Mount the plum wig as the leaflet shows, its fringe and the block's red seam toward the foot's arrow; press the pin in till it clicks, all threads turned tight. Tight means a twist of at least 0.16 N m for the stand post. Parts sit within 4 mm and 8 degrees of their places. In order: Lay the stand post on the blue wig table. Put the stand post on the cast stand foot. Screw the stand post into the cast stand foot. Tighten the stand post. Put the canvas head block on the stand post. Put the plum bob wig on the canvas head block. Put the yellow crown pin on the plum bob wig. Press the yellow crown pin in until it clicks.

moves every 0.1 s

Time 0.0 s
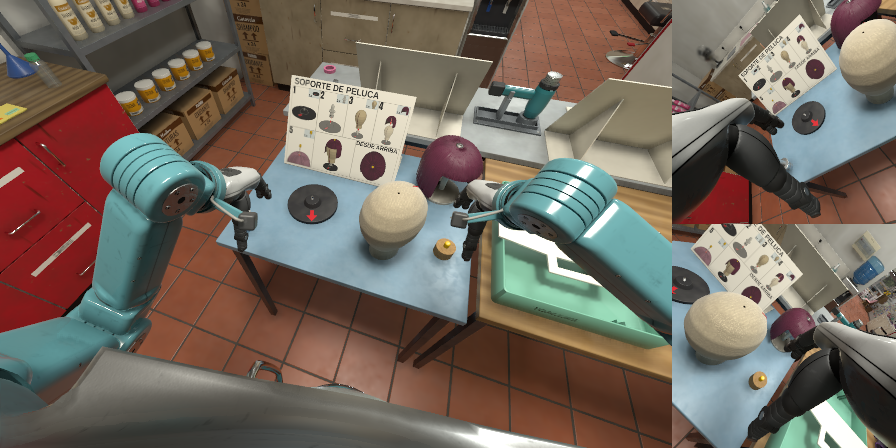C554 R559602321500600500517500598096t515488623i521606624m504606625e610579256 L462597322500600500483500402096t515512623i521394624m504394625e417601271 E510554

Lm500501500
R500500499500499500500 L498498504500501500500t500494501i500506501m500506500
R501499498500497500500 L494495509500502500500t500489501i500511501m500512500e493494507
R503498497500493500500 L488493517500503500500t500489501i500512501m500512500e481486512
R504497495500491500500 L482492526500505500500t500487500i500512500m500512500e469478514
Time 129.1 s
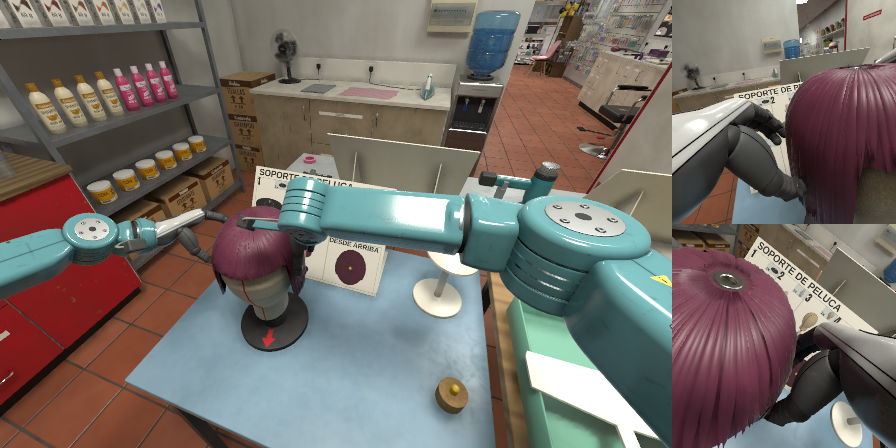C540 R480598348480598500518504598060t510509624i520584625m504584625e554545297 L438599358565576508478529407060t510491624i520415625m504417625e375556266 E504540

E481569
hold
hold
hold
hold
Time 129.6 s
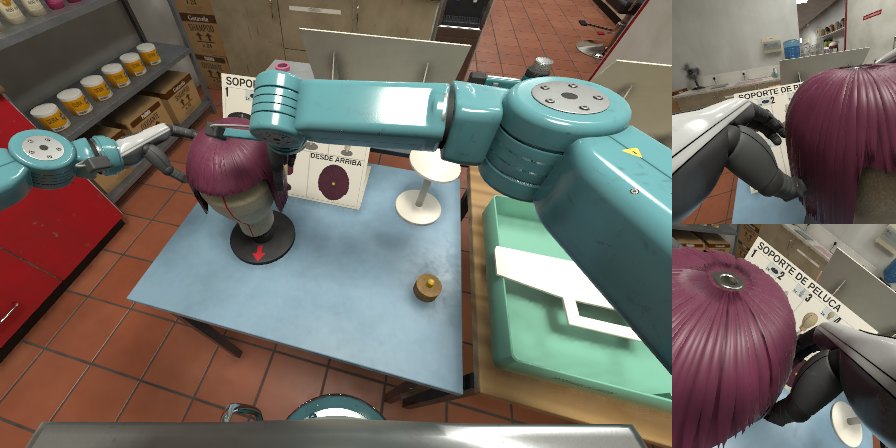C554 R472593350480598499511504599060t510509624i520584625m504584625e549540304 L430593356564576513484529406060t510491624i520415625m504417625e373551261 E500554

hold
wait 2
R503500500 L499501500t505498500
R509499500t505499501i501502500m500501500 L492499501t505500500i501500501m500499500
R514493499t504497501i501504500m500503500 L484492503t504502500i500498501m500496500
R517485498t501496500i500505500m500504500 L479481504t502504500i500496500m500495500
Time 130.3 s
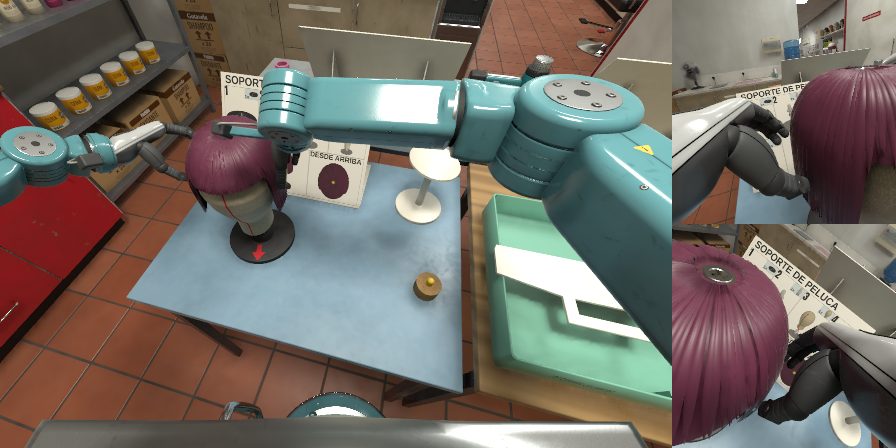C554 R475592349480598499511504599062t515508624i521585625m504585625e553540304 L426592357565575512484529406061t514491624i521415626m504416625e372551260 E500554

R517476497i500503500e518484502 L483465502501500500500t501504500
R517470497e518480501 L493453500501501500500t500497500i500501500m500504500
R518466497500498500500e519481500 L508448496501503502500t500490500i500508500m500511500
R521466497500496500500e524481498 L521451492501505504500t500488500i500512500m500512500
R529472495501495499500 L533457488502508506500t500489500i500511500m500511500
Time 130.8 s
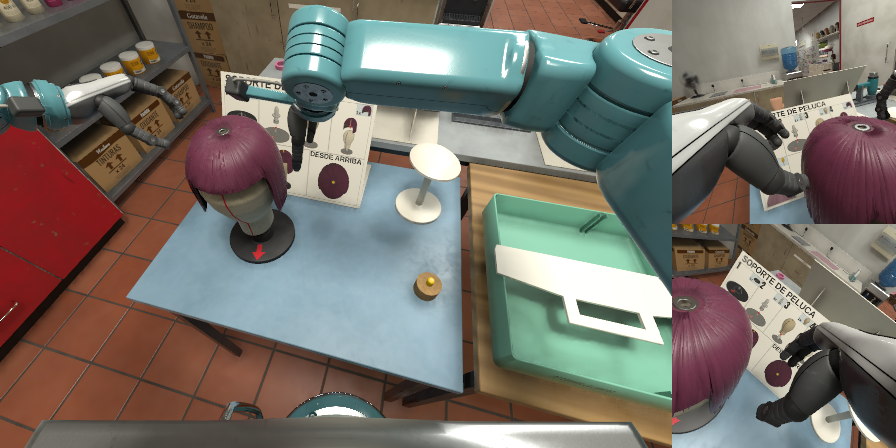C554 R485576348480598499508503600068t515505624i521588625m504588625e564531304 L426570356563577511480530407050t515486625i521419626m504422626e371543259 E500554

R535479494501494498500 L540463486502509506500t500497500i500505500m500505500
R540486494500492498500 L546470485502510507500t500498500i500505500m500503500e505486512
R543491494500491498500 L548475484502510507500t500501500i500501500e507486515
R544493493501491498500 L551486483503511507500t500493499i500506499m500503499e509490517
R544493492501491498500 L552498482503512507500t500498500i500501500m500501500e511494519
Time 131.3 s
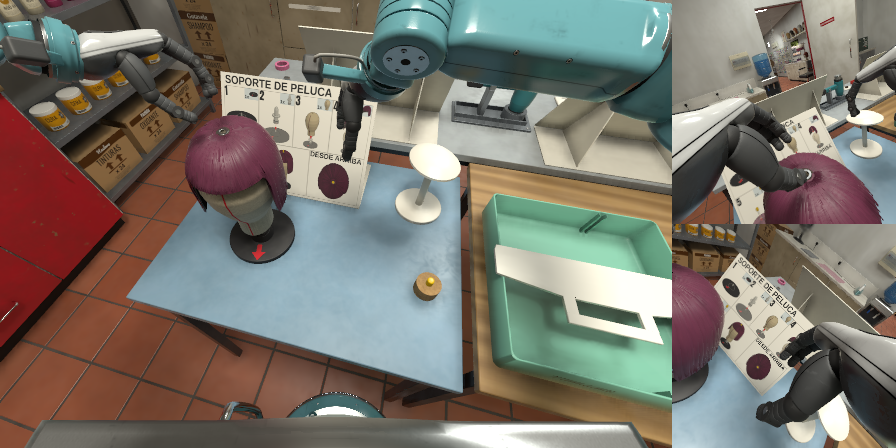C554 R505569344483599498494501600068t515505624i521588625m504588625e586528299 L449556347554584504460530413038t515481624i521427625m504428625e373536266 E500554

R543493492500491498500 L551511483503511508500t500495499i500504499m500502499
R544493493500491498500 L549521484503511508500t500501500i500499500m500499500
R544493493501491498500 L548527484502510507500
R544494493501492498500 L546529484502510506500
R543493493500492498500 L546530484502510506500e521504524
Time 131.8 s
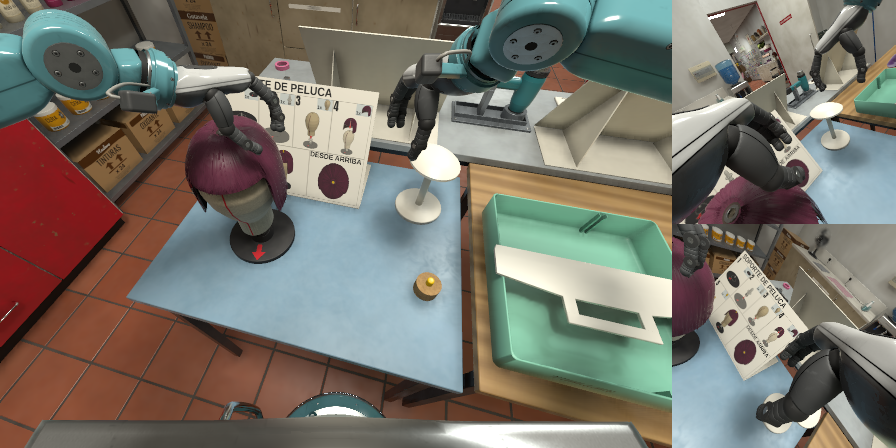C554 R529565341487599498478499598068t515505624i521588625m504588625e607529287 L474566339542591499440527424035t515479624i521428625m504428625e382537278 E500554

R543493493500491497500 L545531484503510507500e524503525
R544493493501491497500 L545530484503510507500
R544493492501491498500 L546530484502510507500
R543493492501491498500e524499468 L546530485502509507500
R544493493500491498500 L545530485503509506500
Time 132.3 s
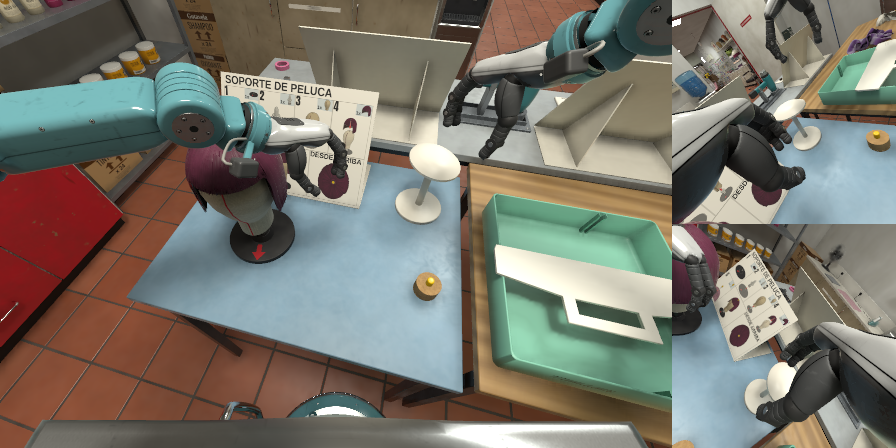C554 R552562337491600498463499593068t515505624i521588625m504588625e622530271 L498583330530595496425521438036t515479624i521428625m504428625e397540291 E500554

R544493493500491498500 L545530484503510506500
R544494493501491498500 L545530484503510507500
R544493493501492498500 L546531484503510507500e546509518
R544493492501492498500 L546531484503509507500
R543493493501491498500 L545530485502509507500
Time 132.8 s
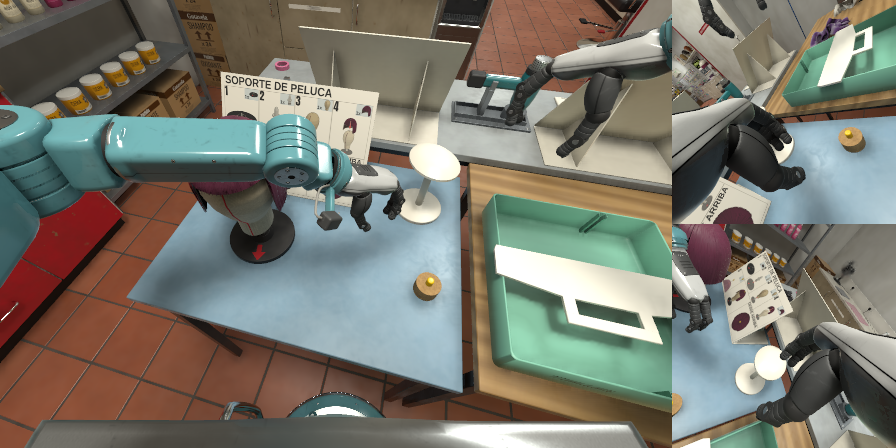C554 R575558333495600499449498586068t515505624i521588625m504588625e630531257 L521599322517598497413514453036t515479624i521428625m504428625e420546301 E500554

R543494493501491498500 L545530484502510507500
R542493493501491498500 L545530484503510506500
R539494493500492498500 L545530484503509506500
R534495494500493498500 L541527486503508506500
R530496495500494498500 L535523487502508505500e542517491
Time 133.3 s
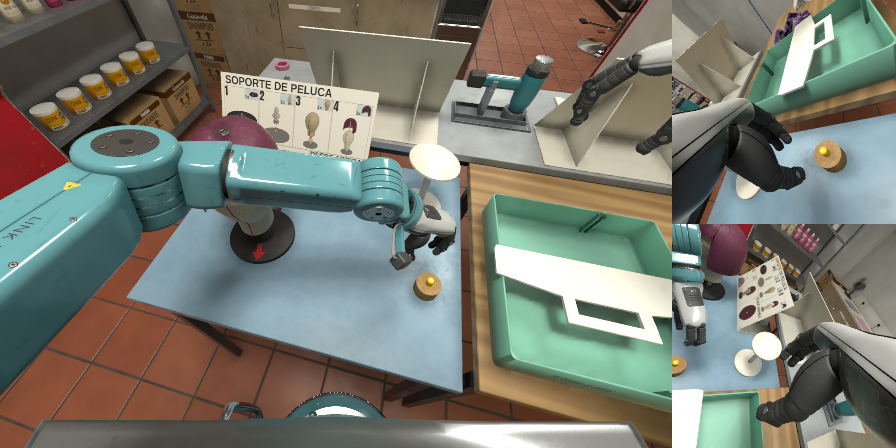C554 R596555329497600500436499577068t515505624i521588625m504588625e632532249 L544615314504600499405504469036t515479624i521428625m504428625e448553302 E500554

R523496496501496498500 L526517491502506503500e530521490
R515497497501497499500 L517512494501504502500e519519491
R507498499 L508506497e510510495
L503501499501500500500e503504498
R500500500
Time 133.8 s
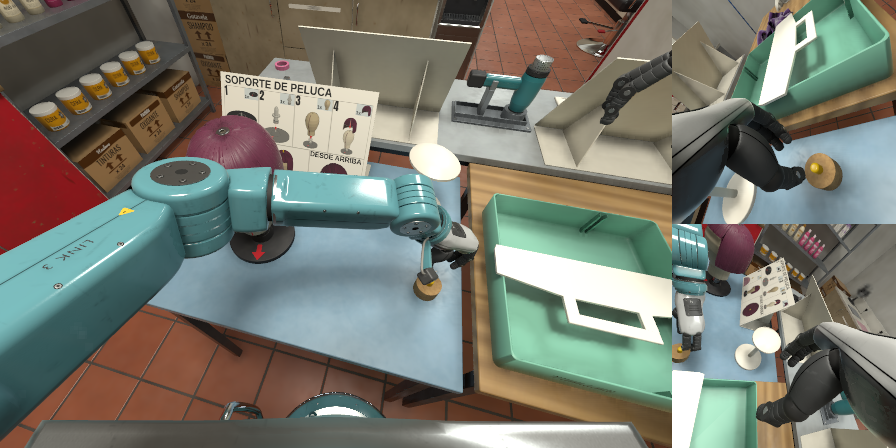C554 R603553328499600501433499574068t515505624i521588625m504588625e633532247 L552620311500600500403501475036t515479624i521428625m504428625e457560298 E500554

hold
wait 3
L499500501
hold
hold
hold
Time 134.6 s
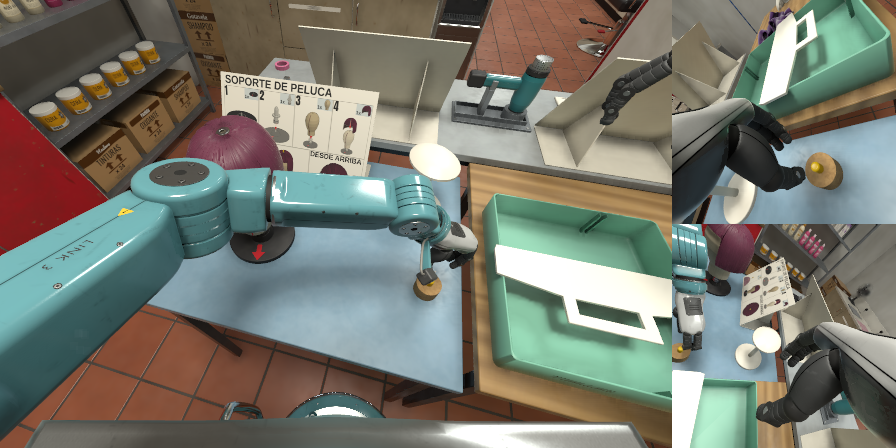C554 R603553328499600500433499574068t515505624i521588625m504588625e633532247 L552620311501600501403501475036t515479624i521428625m504428625e457560298 E500554

L500508499e501510496
L500517499499501501500e502519492
L500523498e503525489
L500525499e503524488
L500525499e503519490
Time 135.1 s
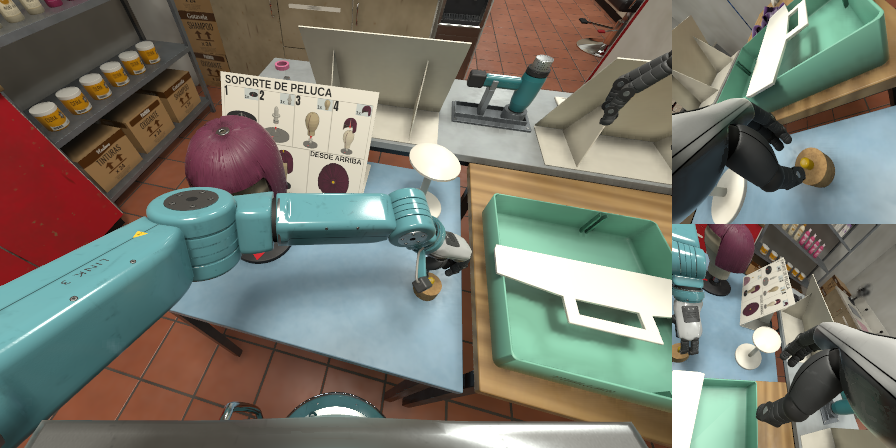C554 R603554328499600500433499574068t515505624i521588625m504588625e633532247 L552628311500600499403500476036t515479624i521428625m504428625e458569294 E500554

L500523499
L500519500
L500515500
L500509500
L500504500
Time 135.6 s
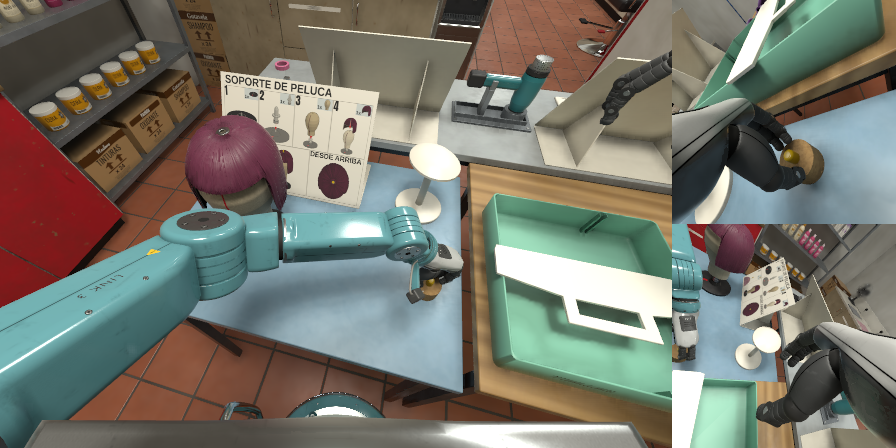C554 R603553328499600500433499574068t515505624i521588625m504588625e633532247 L552637311500600500403500476036t515479624i521428625m504428625e459573291 E500554

hold
Lt500498500i500502500m500502500
Lt500495500i500504500m500504500
Lm500504500
Lt500496500i500504500m500504500
